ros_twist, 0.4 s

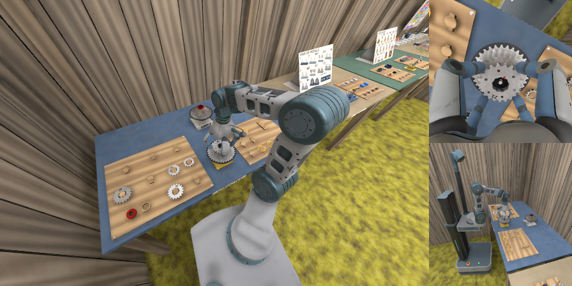R 438 -27 121, 1 0 -100, 16 99 0, 83, tips 0 -51 157, 51 0 157, 0 51 157, -51 0 157. Base. Camera 14 140 673, 62 -19 -76, -30 -95 0

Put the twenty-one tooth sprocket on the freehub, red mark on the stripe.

twist: {linear: {x: -0.001, y: -0.002, z: -0.014}, angular: {x: 0.00, y: 0.00, z: 0.02}}
gripper: {position: 0.068}
thumb: {thumb_x: 0.000, thumb_y: 0.000, thumb_z: 0.000}
index: {index_x: 0.000, index_y: 0.003, index_z: 0.000}
middle: {middle_x: 0.000, middle_y: 0.000, middle_z: 0.000}
ring: {ring_x: 0.000, ring_y: 0.003, ring_z: 0.000}
cmd_vel: {linear: {x: 0.000, y: 0.000}, angular: {z: 0.000}}
